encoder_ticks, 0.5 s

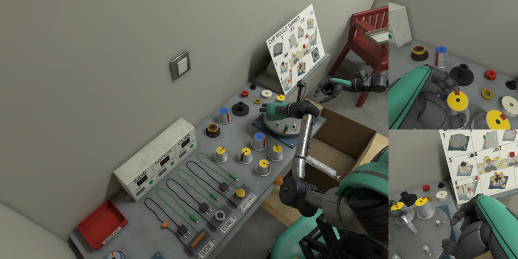R joints -16 65 2 127 46 -35 76, 448 -220 130, 25 66 -71, 94 -35 0, 15, tips 15 25 124, 15 68 125, 6 43 74, -10 40 66, -21 39 59. L joints 36 2 -53 88 -19 -82 119, 562 -48 94, 53 -42 -74, -61 -79 1, 35, tips 15 -18 124, 24 -68 125, 6 -70 125, -11 -43 56, -22 -41 51. Torso joints 323. Base. Camera 49 647 1000, 55 -30 -78, -58 -81 -10
1862,2786,2066,3493,2574,1648,2909,15,15,25,124,15,68,125,6,43,74,-10,40,66,-21,39,59,2463,2073,1442,3052,1829,1113,3407,35,15,-18,124,24,-68,125,6,-70,125,-11,-43,56,-22,-41,51,323,0,0,2048

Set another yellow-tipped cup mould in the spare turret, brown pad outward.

1861,2786,2067,3493,2574,1648,2910,16,15,24,125,15,70,126,6,43,76,-10,40,66,-21,39,59,2458,2075,1442,3049,1827,1119,3410,21,19,-48,115,22,-53,121,6,-55,120,-11,-43,56,-21,-41,51,323,0,0,2048
